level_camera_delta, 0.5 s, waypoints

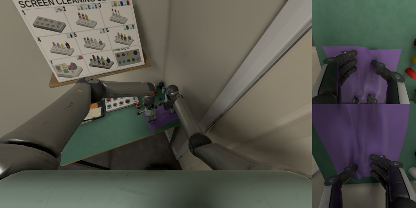R 105 757 478, 0 100 0, -34 0 94, 29, tips 0 -24 145, 23 22 147, 0 22 147, -23 22 147. L -45 758 415, -1 100 0, -34 -1 94, 33, tips 0 27 145, 23 -25 147, 0 -25 147, -23 -25 146. Base. Head 0 54. Camera 783, 0 81 58, 100 0 0

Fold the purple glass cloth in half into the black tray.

R498500503500500500524t500488500i500512500m500512500r500512500 L500500501500500500524t500512500i500488500m500488500r500488500 B500500500
